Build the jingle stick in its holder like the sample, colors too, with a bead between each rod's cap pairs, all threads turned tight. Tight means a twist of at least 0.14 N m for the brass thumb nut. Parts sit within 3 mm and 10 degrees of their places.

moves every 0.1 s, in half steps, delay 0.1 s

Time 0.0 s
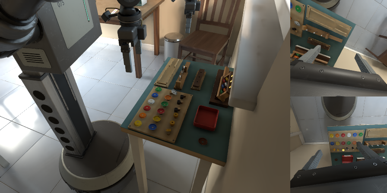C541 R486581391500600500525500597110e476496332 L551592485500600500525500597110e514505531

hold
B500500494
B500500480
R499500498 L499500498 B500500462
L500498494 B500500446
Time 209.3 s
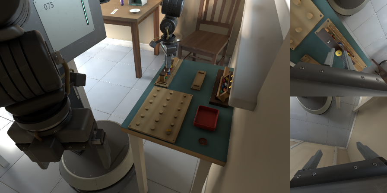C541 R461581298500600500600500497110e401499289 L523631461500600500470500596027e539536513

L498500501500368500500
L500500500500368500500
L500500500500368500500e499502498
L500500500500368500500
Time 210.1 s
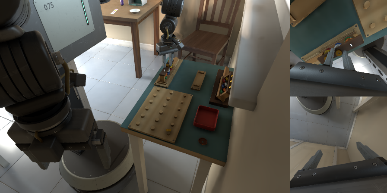C541 R461581298500600500600500497110e401499289 L523631461500600500411500455027e539536513

L500500500500368500500
L500500500500368500500e500500500
L500500500500370500500
L500500500500368500500
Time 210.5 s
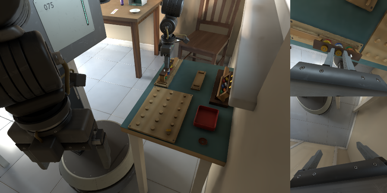C541 R461581298500600500600500497110e401499289 L523631461500600500488500401027e539536513

L498500501500370500500e500496496
L498500501500370500500
L500498500500370500500
L500500500501370502500
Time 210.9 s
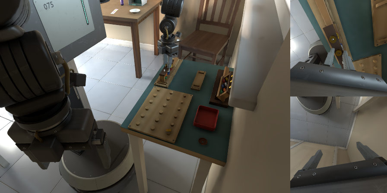C541 R461581298500600500600500497110e402499289 L523631461500600500568499427027e539536513

L500500500501370502500e501498502
L500500500500370500500
L500498500500368500500
L500498500500368500500e500496500
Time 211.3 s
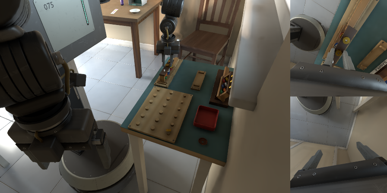C541 R461581298500600500600500497110e401499289 L523631461500600500600500505027e539536513

L498500501500368500500
L500500500500378500485
L500500500500418500500
hold
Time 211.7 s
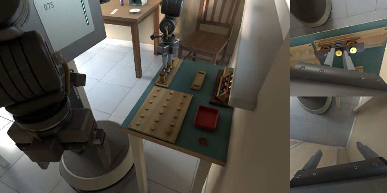C541 R461581298500600500600500497110e401499289 L523631461500600500563500578027e539536513

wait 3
L500500500500500500492
hold
hold
L500500500500548500500
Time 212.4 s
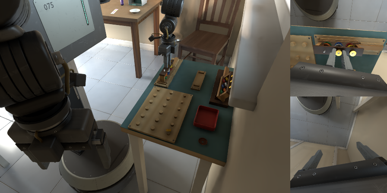C541 R461581298500600500600500497110e401499289 L523631461500600500557500582018e539536513

L500500500500596500500e500498500
L500500500500628500500
L500500500500632500500
L500500500500632500500e500498500
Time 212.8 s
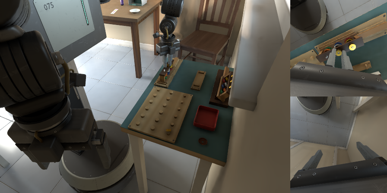C541 R461581298500600500600500497110e401499289 L523631461500600500597500524018e539537513

L500500500500632500500
L500500500500632500500
L500500500500630500500e501496502
L500500500500630500500
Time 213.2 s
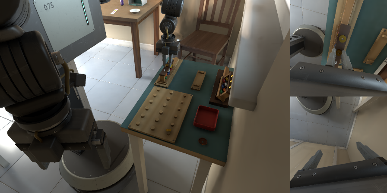C541 R461581298500600500600500497110e401499289 L523631461500600500580500440018e539536513

L500500500499630498500
L500500500499632498500
L500500500500632500500e501496502
L500500500500632500500
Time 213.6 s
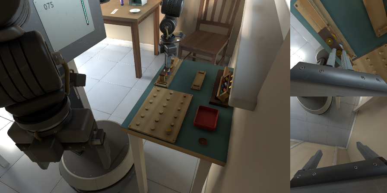C541 R461581298500600500600500497110e401499289 L523631461500600500506500400018e539536513

L500500500500632500500
L500500500500632500500
L500500500500632500500e500496496
L500500500499632498500
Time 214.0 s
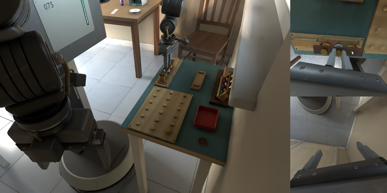C541 R461581298500600500600500497110e401499289 L523631461500600500435500424018e539536513

L500500500499632498500
L500500500500632500500
L500500500500632500500e499500498
L500500500500632500500
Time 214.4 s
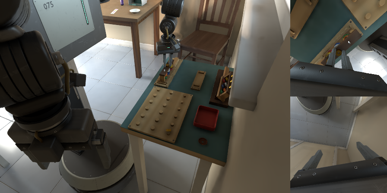C541 R461581298500600500600500497110e401499289 L523631461500600500401500512018e539536513

L498500501500632500500
L498500501500632500500e500494496
L500500500500630500500
L500500500500632500500
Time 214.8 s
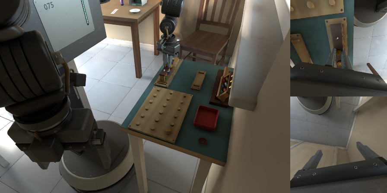C541 R461581298500600500600500497110e401499289 L523631461500600500446500584018e539535513

L500500500500622500510
L500500500500580500509
L500500500500526500500
L500500500500456500500
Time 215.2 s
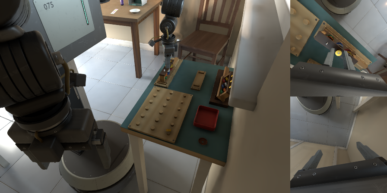C541 R461581298500600500600500497110e401499289 L523631461500600500499500600027e539536513

L499500498500404500500e501496497
L500500500500376500500
L500500500500370500500
L498500501500368500500e500502504
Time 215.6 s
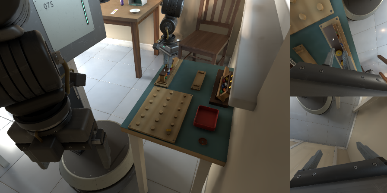C541 R461581298500600500600500497110e402499289 L523631461500600500434500575027e539536513

L498500501500368500500
L500498500500368500500e500496500
L502498499500368500500
L500500500500368500500
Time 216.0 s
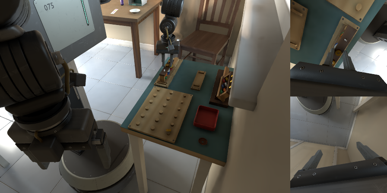C541 R461581298500600500600500497110e401499289 L523631461500600500400500496027e539536513

L498500501500370500500e500498500
L500500500500370500500
L500500500500370500500
L500500500500368500500e500500500
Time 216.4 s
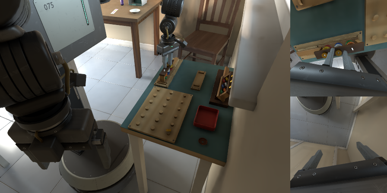C541 R461581298500600500600500497110e401499289 L523631461500600500438500422027e539536513

L500498500500368500500
L500500500500370500500
L500500500500368500500e500496496
L500500500500368500500
